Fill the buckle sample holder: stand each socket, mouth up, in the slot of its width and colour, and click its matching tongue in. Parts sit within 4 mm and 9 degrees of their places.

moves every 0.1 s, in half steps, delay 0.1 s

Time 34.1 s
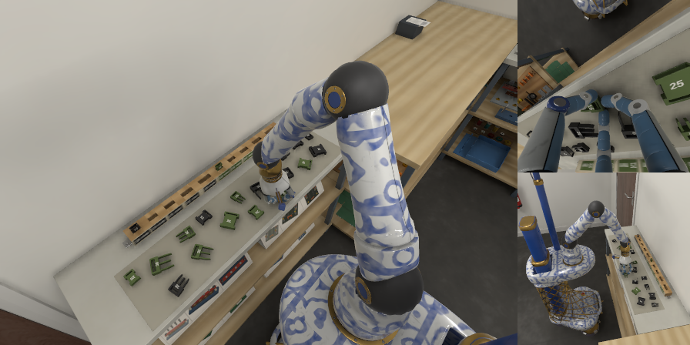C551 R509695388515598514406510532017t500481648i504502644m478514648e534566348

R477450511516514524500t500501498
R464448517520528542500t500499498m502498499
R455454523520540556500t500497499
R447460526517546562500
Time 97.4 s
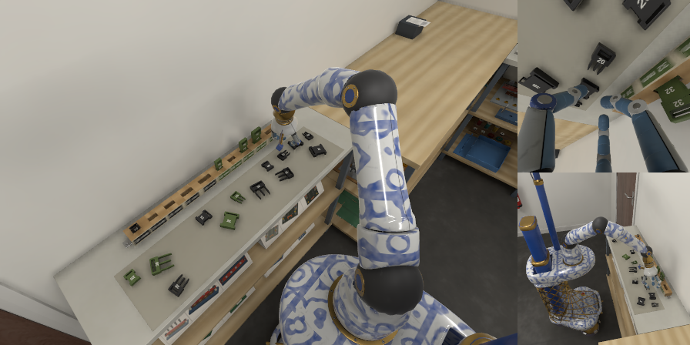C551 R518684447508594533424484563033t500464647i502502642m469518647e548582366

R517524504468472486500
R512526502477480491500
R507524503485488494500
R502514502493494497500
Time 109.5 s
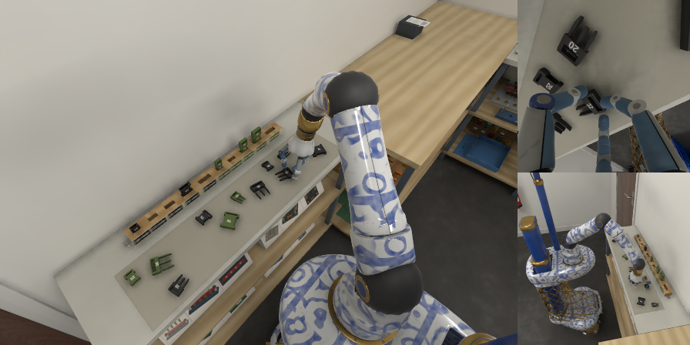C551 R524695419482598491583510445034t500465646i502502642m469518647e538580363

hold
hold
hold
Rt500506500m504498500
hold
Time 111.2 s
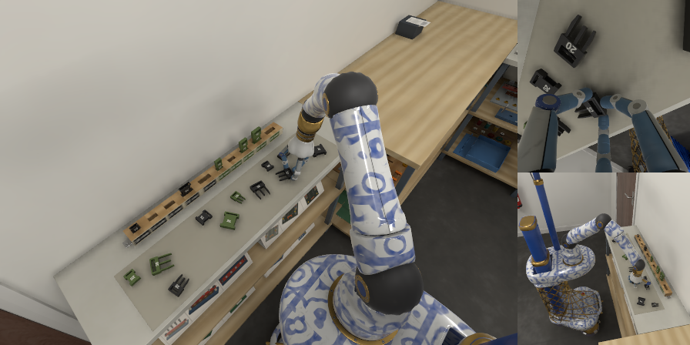C551 R523695419481598492583512446027t500472646i502502642m470517647e538579362

R448450473534468499500
R428452466546454495500
R415454458553446492500
R411458456555442492500
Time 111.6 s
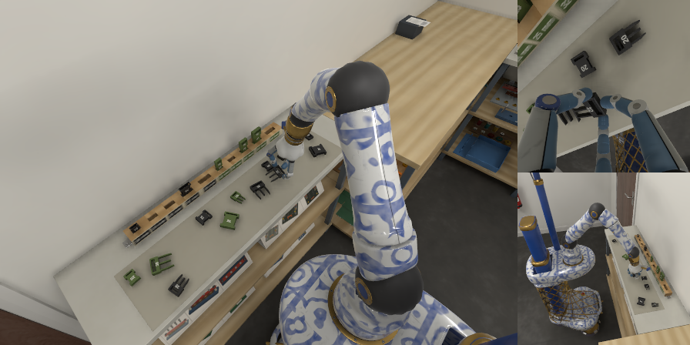C551 R510685413483597517595520478027t500472646i502502642m470517647e534565346

R407462455557438490500
R407466455557438490500
R404468453557440492500
R402470453557440492500
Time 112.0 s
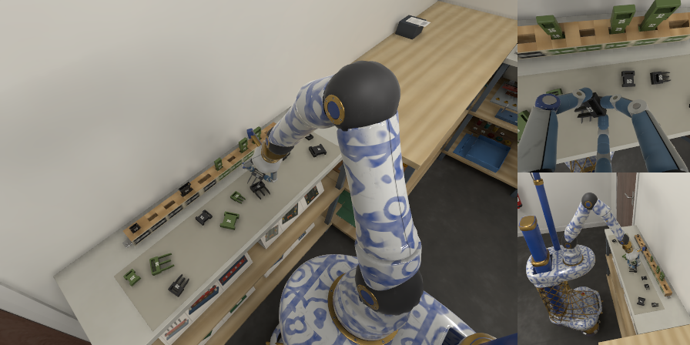C551 R490677404476585547595511529027t500472646i502502642m470517647e529558331

R401470456559442491500
R397472458560444493500
R393472459562444493500
R391474461566448495500e428530476
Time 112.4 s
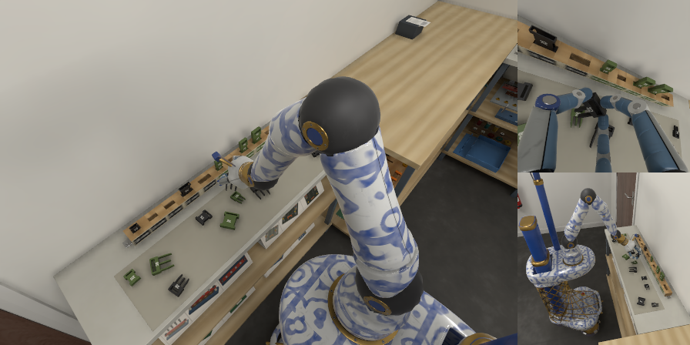C551 R471671397459566564578488562027t500472646i502502642m470517647e521558324

R386476466568452498500e412544480
R385480470567458502500
R396488483555470504500
R415496496541480506500
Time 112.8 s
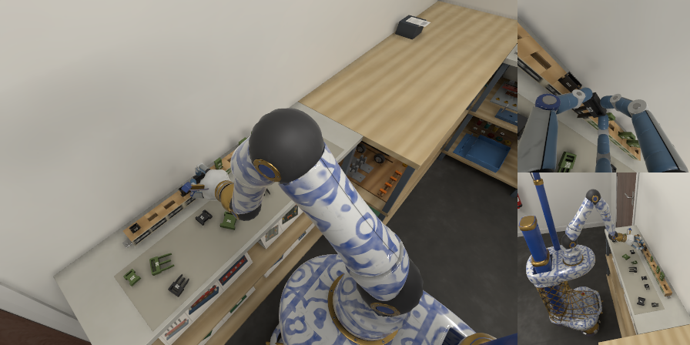C551 R444664389437531571553451569027t500472646i502502642m470517647e501569319

R442504506525488506500
R465508511511496506500
R483506510
R495502507500500502500
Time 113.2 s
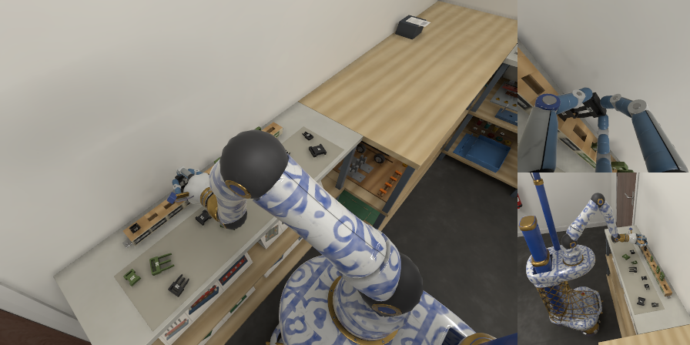C551 R435665391432521571552445566027t500472646i502502642m470517647e494576320

hold
hold
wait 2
R498502500502502500500
R494504499504504497500
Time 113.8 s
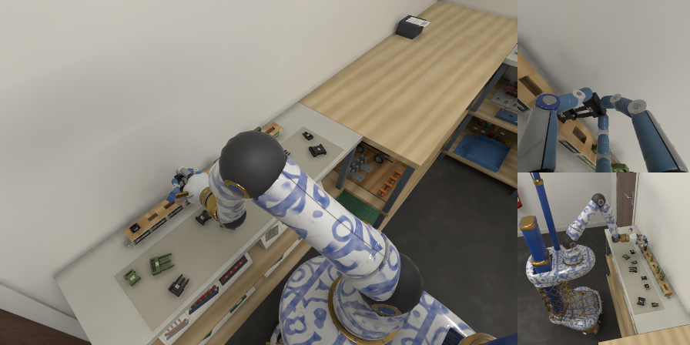C551 R435665391432521571552445566027t500472646i502502642m470517647e494577321

R493506497504504497500
R498506498
R500508500
R500510500
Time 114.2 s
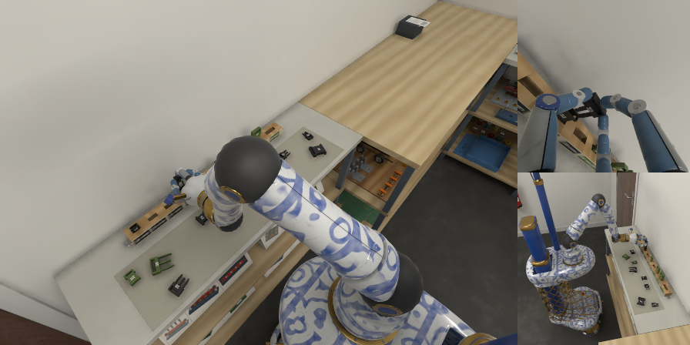C551 R434666391434520572552443564027t500472646i502502642m470517647e492578320

R500512500
R500512500
R500512500
R500512500
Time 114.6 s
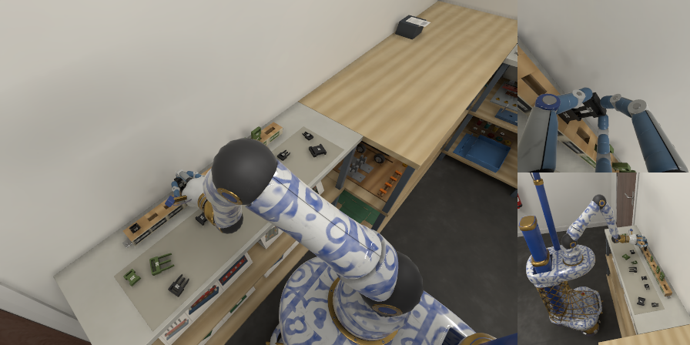C551 R434669391434520572552443564027t500472646i502502642m470517647e490580321

R500510500
R500510502
R502512502
R502512500
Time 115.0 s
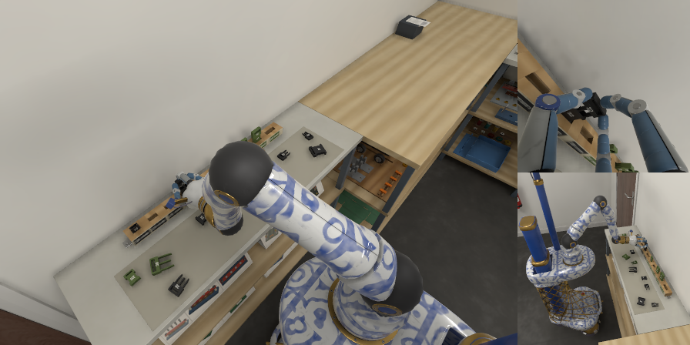C551 R434671391434520572553443564027t500472646i502502642m470517647e489582321

R500512500
R500510500
R500510500
R500510500
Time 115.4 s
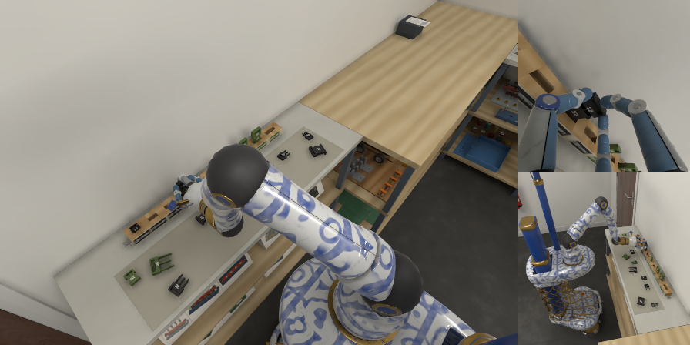C551 R434674391434520572552443564027t500472646i502502642m470517647e488584322

R500510500
R500508500
R500506500
R500506500
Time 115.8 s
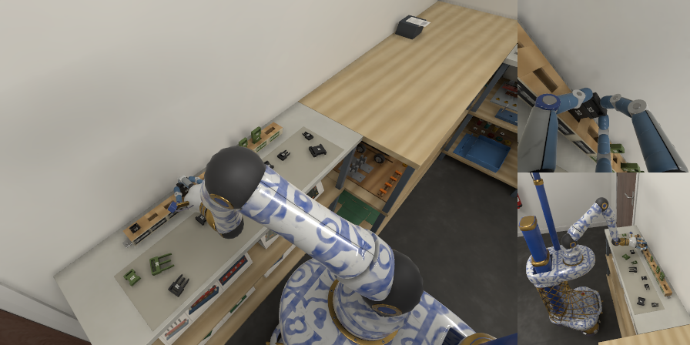C551 R434676391434520572553443563027t500473645i502502642m471518647e487586322

R500506500
R500508500
R500508500500500498500
R500508500
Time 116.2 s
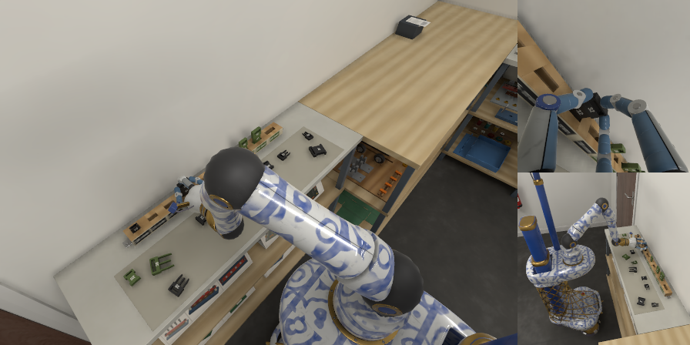C551 R434676391434520572553443563026t500473645i502502642m471518647e487586323

R500500500500500500500
hold
hold
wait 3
R500500500500500498500
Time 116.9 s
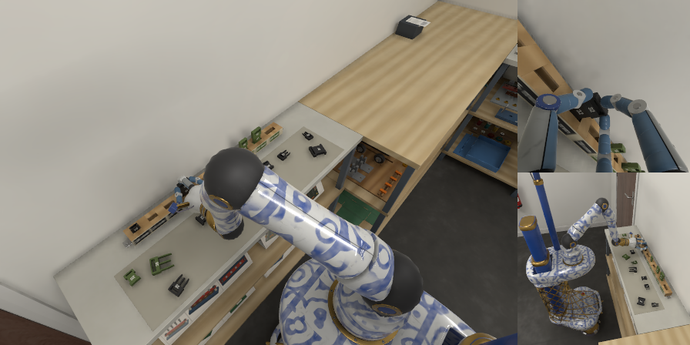C551 R434676391434519573553443563027t500473645i503502643m471518647e487586323

hold
hold
Rt500494500m496503500
Rm495503500
Rt500494500
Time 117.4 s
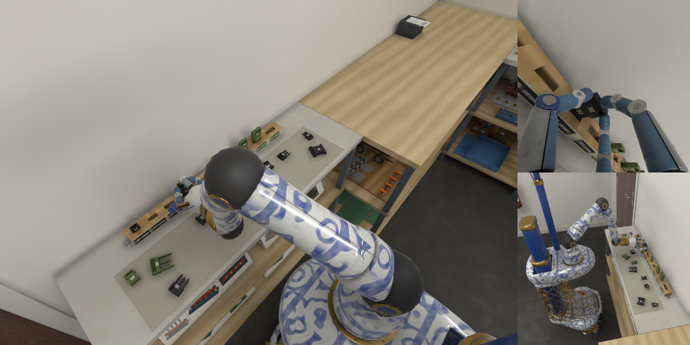C551 R434676391434520573552443563028t500472645i503502643m471519647e487586322

Rt500494500i499499500
Rt500498500m500499500
Ri499498500m501499500
Ri498498500
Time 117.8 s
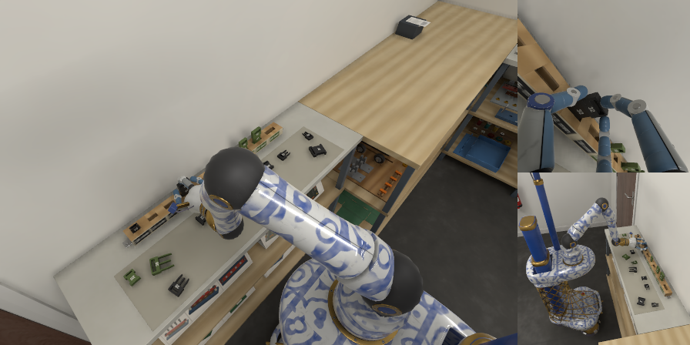C551 R434676391434520573552443563035t500465645i503502643m467520647e487586322

Ri498497499
hold
Ri498498498
Ri499499498
Ri500501499
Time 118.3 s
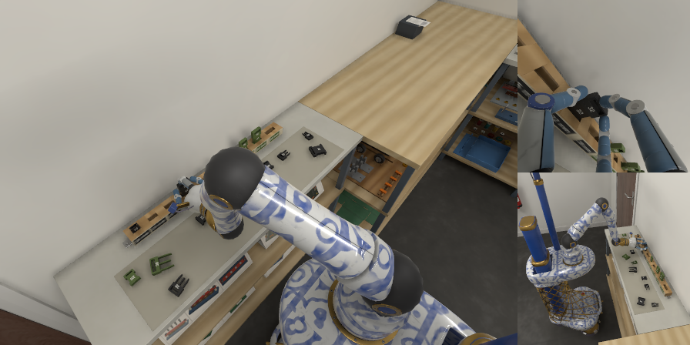C551 R434676391434520573552443563034t500465645i502501643m467520647e487586322

R502500498500500498500i501501499
R512492488503498490500i501501500
R525486476505496477500
R536488467510494456500t500499501
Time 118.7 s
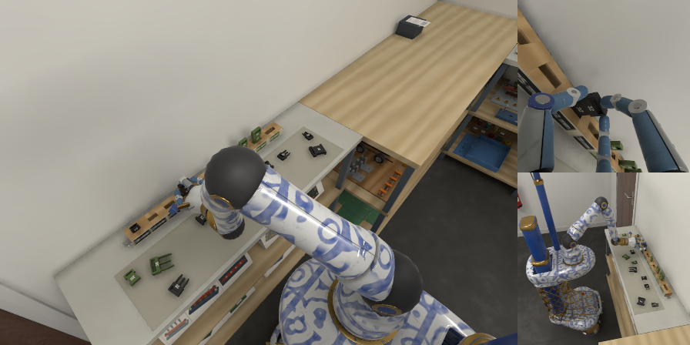C551 R436675388435524572546438563035t500465645i503502642m467520647e489582320

R537494464513488437500t500498501i499500501m499500500
R537500464516482425500t500497501
R539504464515478421500t500497500i499499500m499500499
R539508462513472419500
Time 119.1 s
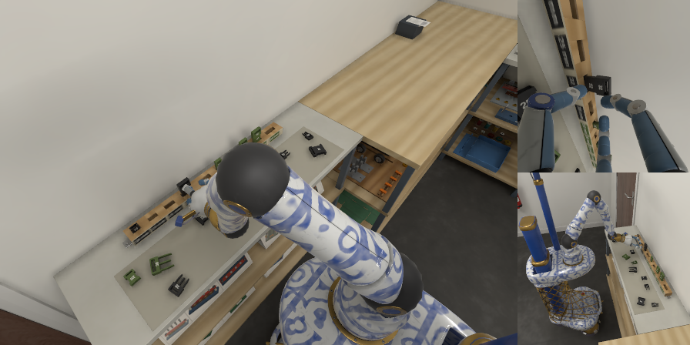C551 R444675381445547569502419558037t500462646i502502643m467520647e496571309

R537510462509466422500
R537514464505462424500
R538514466501458425500
R536514467496454428500
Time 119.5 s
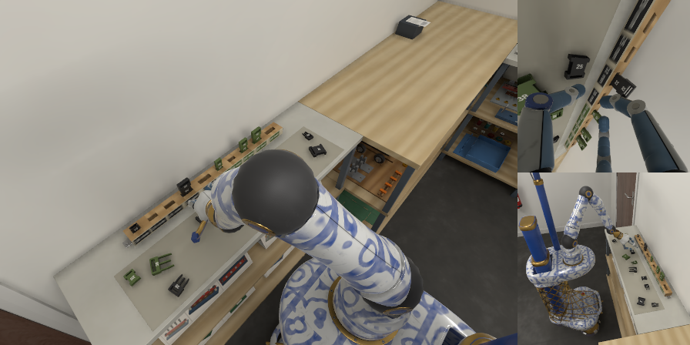C551 R452679372460571558445431547037t500461646i502501643m466520646e502565300

R536516469492450430500
R534518471491446435500
R534520471487444437500
R533520473484442442500
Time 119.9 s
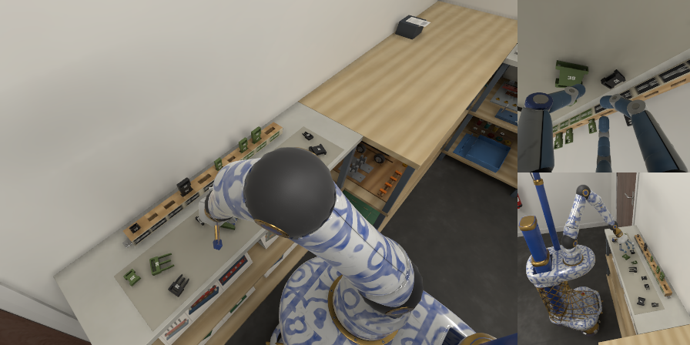C551 R459682366476587543410464524037t500461646i502501643m466520646e504563299

R529520476480442446500
R523522478481446452500
R518524483482454460500
R512524488486468472500
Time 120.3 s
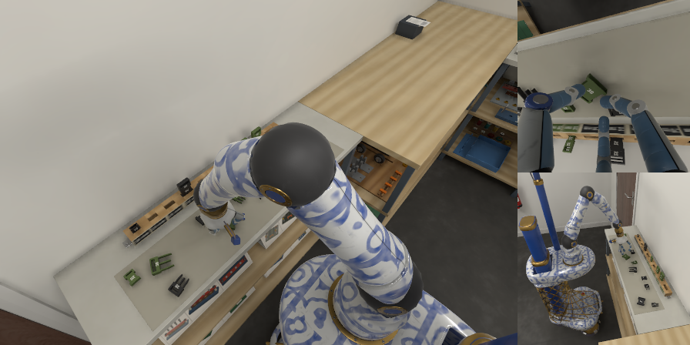C551 R466688359499597524401503484037t500461646i502501643m466520646e505564311

R507524493491480481500
R503516495495490491500
hold
hold
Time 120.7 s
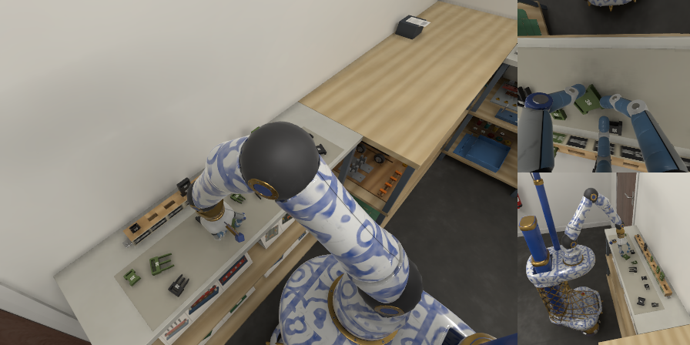C551 R467692358505598520404510474037t500461646i502501643m466520646e503566314

hold
hold
R502502498
R501506496
R502510498
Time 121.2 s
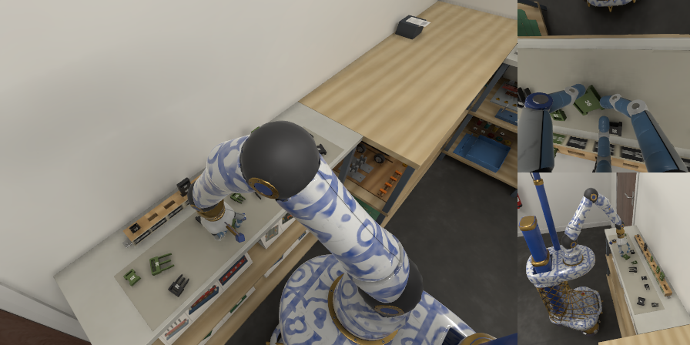C551 R467692358505598520404510474037t500461646i502501643m466520646e503566313

R500512500
R500512500
R500510500
R500508500
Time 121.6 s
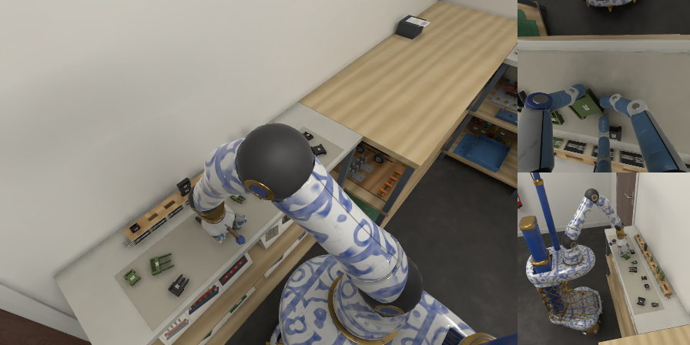C551 R467695358505598520404510474037t500461646i502501643m466520646e501567314

R500506500
hold
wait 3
Rt500505501m504497501
hold
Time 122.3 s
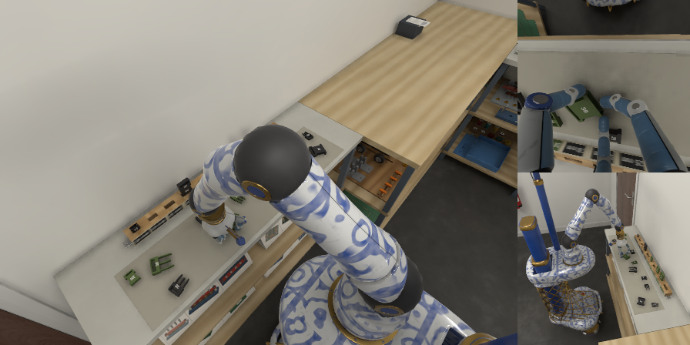C551 R467696358505598520404510474037t500461646i502501643m466520646e501568314

Rt500506500m504497500
Rt500504500m505497500
Rt500507499m506496499
Rt500508499
Rt500509498m506495498
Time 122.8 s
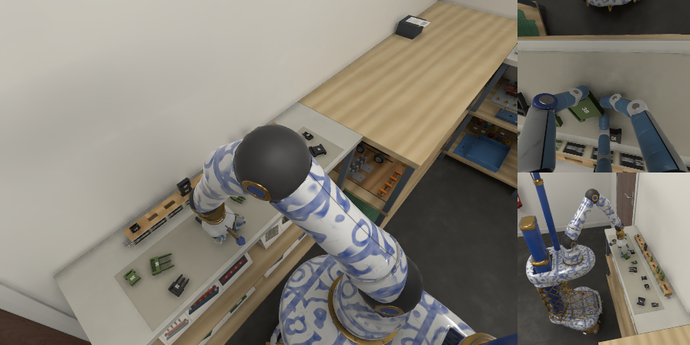C551 R467696358505598520404510475031t500467647i502501643m470519647e501568314

Rt500509497m505493498
Rt500508497m504492498
Rt500507497
hold
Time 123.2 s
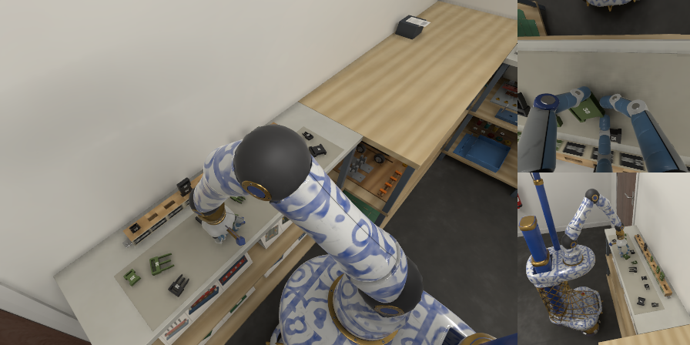C551 R467696358505598520404510475030t500469646i502501643m469520647e501568314

hold
R506482513499510506500
R514462526494522513500
R525452545487540520500
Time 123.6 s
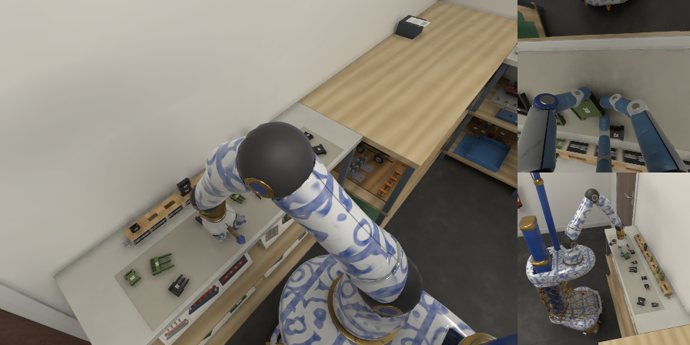C551 R468693360503598519402507479031t500469646i502501643m468520647e502567315

R535452560478554527500
R541452573473562534500
R546450580473566538500
R546452582474568542500
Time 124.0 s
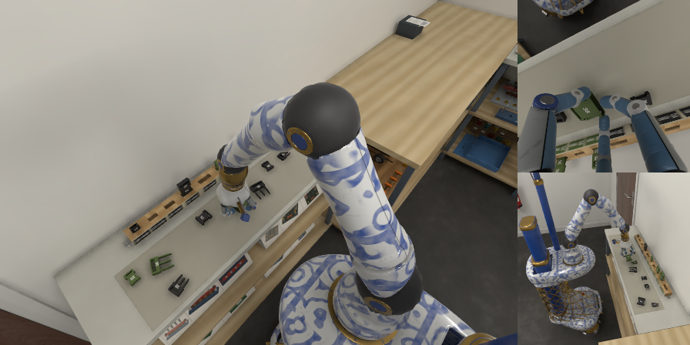C551 R475683372487599505403486519031t500469646i502501643m468520647e517561325

R548456584476566546500
R551456590479564550500
R552456594483564553500
R552458596488562554500
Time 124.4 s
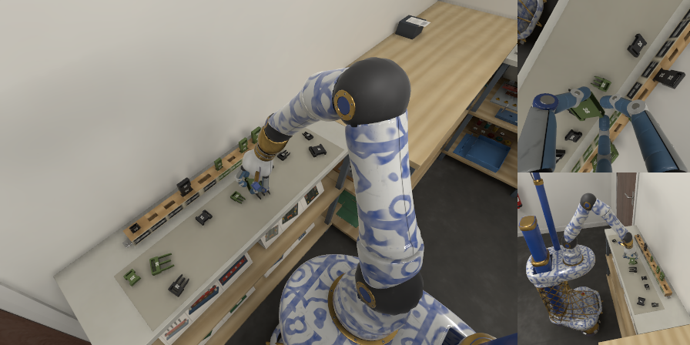C551 R486672393453588505437463568031t500469646i502501643m468519647e538558337

R552462598492560556500e564510535
R553464602494558557500
R552468606498558557500
R550472612504556556500
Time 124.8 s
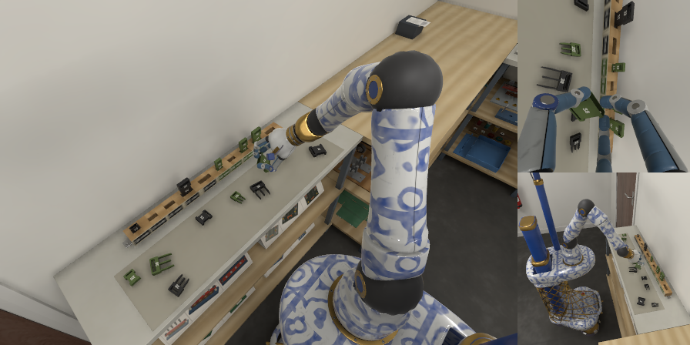C551 R496664415429565527489452587031t500469646i502501643m468519647e551561345

R547478618508556555500
R546486625510554553500
R540498626511550547500
R528516625511542537500
